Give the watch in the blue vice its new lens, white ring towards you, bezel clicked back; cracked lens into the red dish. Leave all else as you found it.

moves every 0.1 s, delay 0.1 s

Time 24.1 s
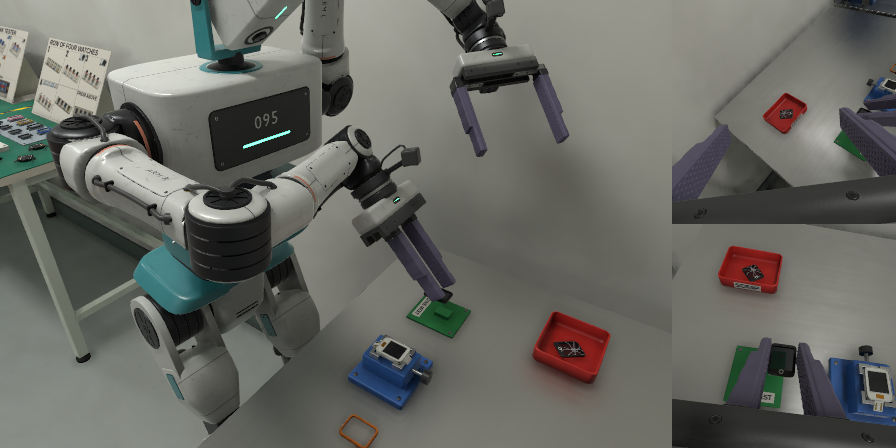C531 R540620391557571458441500419031e468568352 L573573426520563425402510483128e494495467

R469500462
R471504464499501501500
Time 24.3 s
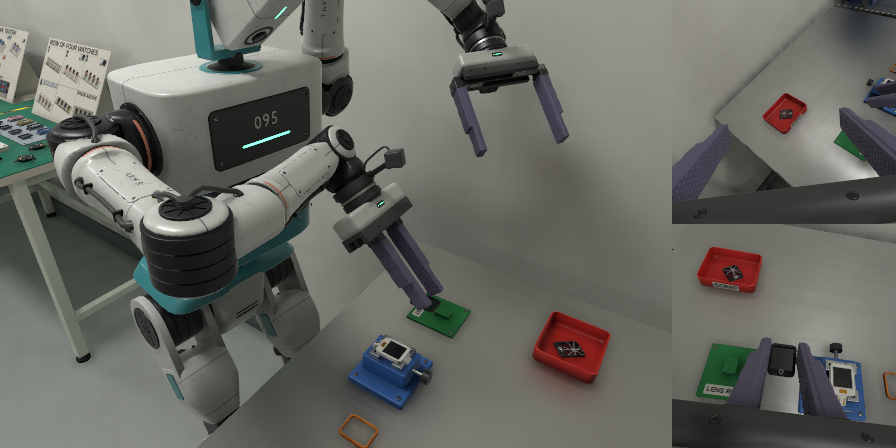C531 R534618385557571459441500419031e459567344 L573573426520563425402510483128e494495467

R476507471
R482508478
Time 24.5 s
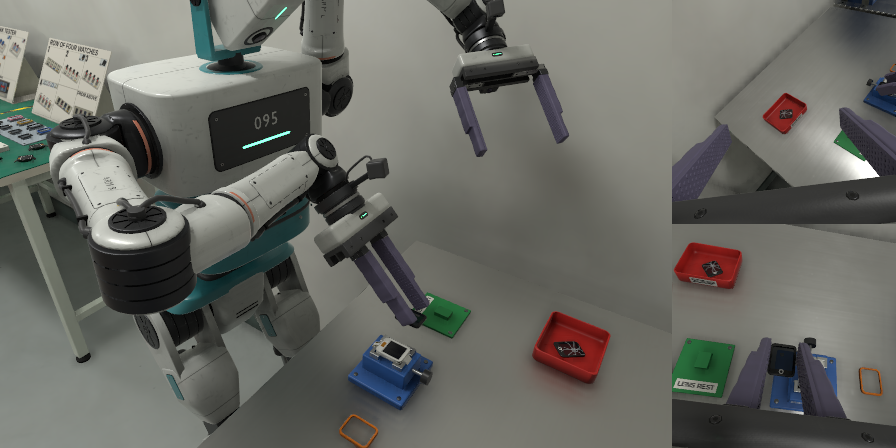C531 R526619375557571458441500419031e451567338 L573573426520563425402510483128e494496467

R489509487
R495509494
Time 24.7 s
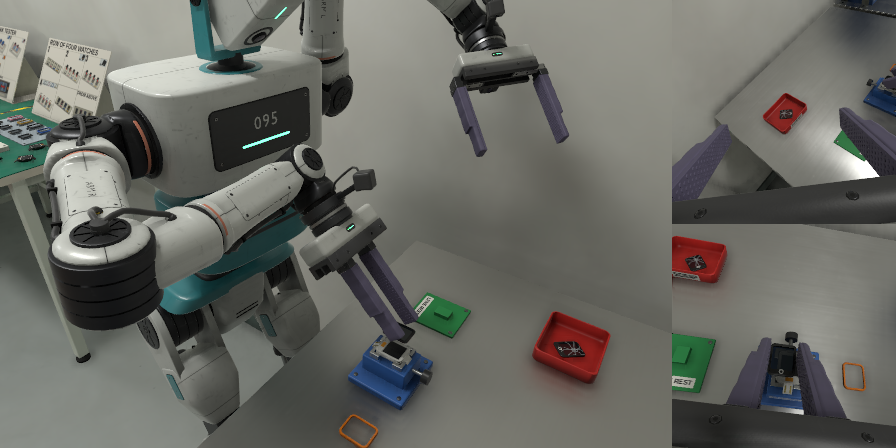C531 R522620370556571458441499419031e445568334 L573573426520563425402510483128e494496467

R499506498
hold
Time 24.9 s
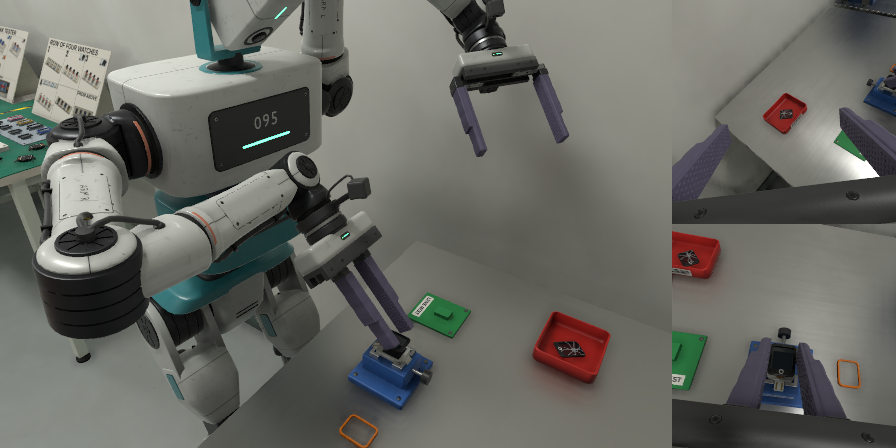C531 R521622369556571458441499419031e443569334 L573573426520563425402510483128e494496467

hold
hold
